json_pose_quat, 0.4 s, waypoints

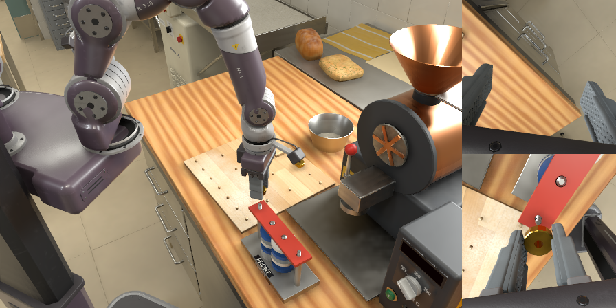R 189 -464 192, -1 1 -100, -100 -9 0, 29. L 335 99 316, 0 0 -100, 0 100 0, 94. Base. Camera -426 -744 847, 68 38 -63, 44 -89 -7
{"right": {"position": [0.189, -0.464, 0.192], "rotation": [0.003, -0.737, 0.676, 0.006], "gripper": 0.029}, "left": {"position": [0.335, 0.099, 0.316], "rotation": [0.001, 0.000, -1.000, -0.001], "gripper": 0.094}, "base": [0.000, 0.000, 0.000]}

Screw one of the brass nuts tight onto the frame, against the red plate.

{"right": {"position": [0.189, -0.462, 0.174], "rotation": [0.002, -0.737, 0.676, 0.005], "gripper": 0.000}, "left": {"position": [0.335, 0.100, 0.316], "rotation": [0.001, 0.000, -1.000, 0.000]}}
